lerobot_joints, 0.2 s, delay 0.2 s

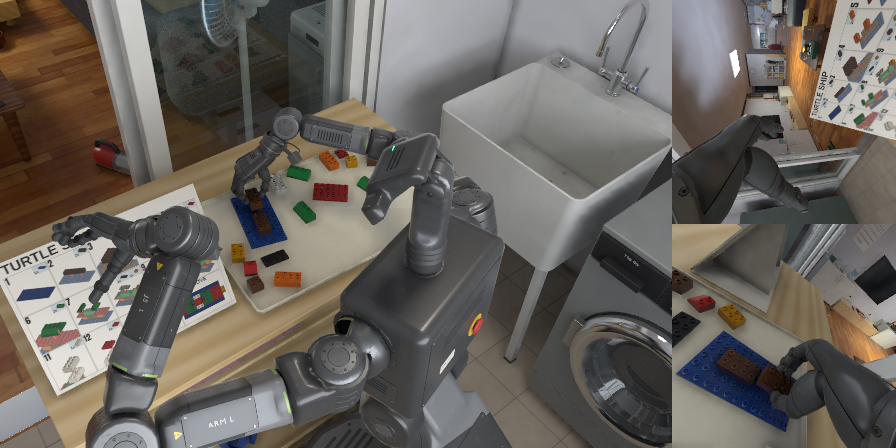R joints 73 38 -64 70 92 -65 -36, 597 -190 60, 0 0 -100, 50 87 0, 27, tips 16 25 124, 24 67 125, 7 66 125, -10 42 56, -22 42 51. L joints 98 63 -45 126 52 -110 1, 425 371 412, 37 69 -63, -92 36 -15, 96, tips 15 12 123, 21 -106 124, 4 -106 125, -13 -107 122, -28 -104 102. Torso joints 276. Base. Camera -268 670 1201, 40 -57 -72, -80 -60 4
{"right_j1.pos": 72.8, "right_j2.pos": 38.2, "right_j3.pos": -64.5, "right_j4.pos": 70.4, "right_j5.pos": 91.7, "right_j6.pos": -65.2, "right_j7.pos": -36.0, "right_grip.pos": 28, "right_thumb_x.pos": 15.5, "right_thumb_y.pos": 25.1, "right_thumb_z.pos": 123.9, "right_index_x.pos": 23.7, "right_index_y.pos": 67.2, "right_index_z.pos": 124.9, "right_middle_x.pos": 6.8, "right_middle_y.pos": 66.5, "right_middle_z.pos": 125.3, "right_ring_x.pos": -10.3, "right_ring_y.pos": 42.0, "right_ring_z.pos": 55.8, "right_little_x.pos": -21.9, "right_little_y.pos": 41.5, "right_little_z.pos": 50.6, "left_j1.pos": 98.1, "left_j2.pos": 63.2, "left_j3.pos": -45.1, "left_j4.pos": 126.0, "left_j5.pos": 52.2, "left_j6.pos": -109.7, "left_j7.pos": 1.2, "left_grip.pos": 100, "left_thumb_x.pos": 15.1, "left_thumb_y.pos": 12.0, "left_thumb_z.pos": 123.1, "left_index_x.pos": 21.1, "left_index_y.pos": -105.7, "left_index_z.pos": 124.2, "left_middle_x.pos": 4.0, "left_middle_y.pos": -106.2, "left_middle_z.pos": 125.3, "left_ring_x.pos": -12.5, "left_ring_y.pos": -106.9, "left_ring_z.pos": 121.5, "left_little_x.pos": -28.1, "left_little_y.pos": -104.4, "left_little_z.pos": 102.2, "t1.pos": 275.9, "forward.pos": 0.0, "left.pos": 0.0, "turn_left.pos": 0.0}

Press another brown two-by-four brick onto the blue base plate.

{"right_j1.pos": 70.7, "right_j2.pos": 37.9, "right_j3.pos": -64.1, "right_j4.pos": 69.8, "right_j5.pos": 91.9, "right_j6.pos": -63.5, "right_j7.pos": -39.1, "right_grip.pos": 12, "right_thumb_x.pos": 16.9, "right_thumb_y.pos": 41.3, "right_thumb_z.pos": 120.1, "right_index_x.pos": 22.8, "right_index_y.pos": 60.1, "right_index_z.pos": 123.3, "right_middle_x.pos": 6.3, "right_middle_y.pos": 57.5, "right_middle_z.pos": 122.3, "right_ring_x.pos": -10.5, "right_ring_y.pos": 42.2, "right_ring_z.pos": 55.7, "right_little_x.pos": -21.3, "right_little_y.pos": 40.7, "right_little_z.pos": 51.0, "left_j1.pos": 98.0, "left_j2.pos": 63.3, "left_j3.pos": -45.1, "left_j4.pos": 126.1, "left_j5.pos": 52.2, "left_j6.pos": -109.6, "left_j7.pos": 1.2, "left_grip.pos": 100, "left_thumb_x.pos": 15.1, "left_thumb_y.pos": 12.0, "left_thumb_z.pos": 123.1, "left_index_x.pos": 21.1, "left_index_y.pos": -105.7, "left_index_z.pos": 124.2, "left_middle_x.pos": 4.0, "left_middle_y.pos": -106.2, "left_middle_z.pos": 125.3, "left_ring_x.pos": -12.5, "left_ring_y.pos": -106.9, "left_ring_z.pos": 121.5, "left_little_x.pos": -28.1, "left_little_y.pos": -104.4, "left_little_z.pos": 102.2, "t1.pos": 275.9, "forward.pos": 0.0, "left.pos": -0.1, "turn_left.pos": 0.0}
